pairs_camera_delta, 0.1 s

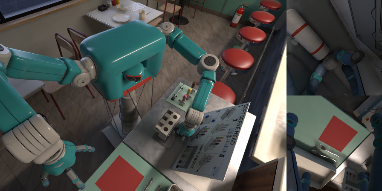R -221 212 458, -5 62 79, 75 -50 43, 126, tips 0 -73 123, 72 0 123, 0 72 123, -72 0 123. L 228 232 878, -5 62 79, 91 35 -21, 21, tips 0 8 123, 102 0 103, 0 -26 122, -27 0 123. Base. Camera 1699, 4 -62 -79

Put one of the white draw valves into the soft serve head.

R: position x=+0 y=+0 z=+0 | L: position x=-1 y=+1 z=+2 rotation rx=-0.1 ry=+0.3 rz=-0.1 grip=-3 thumb thumb_x=+0 thumb_y=-5 thumb_z=-1 index index_x=+0 index_y=+0 index_z=+0 middle middle_x=+0 middle_y=+0 middle_z=+0 ring ring_x=+0 ring_y=+0 ring_z=+0 | base forward=+0 left=+0 turn_left=+0.0
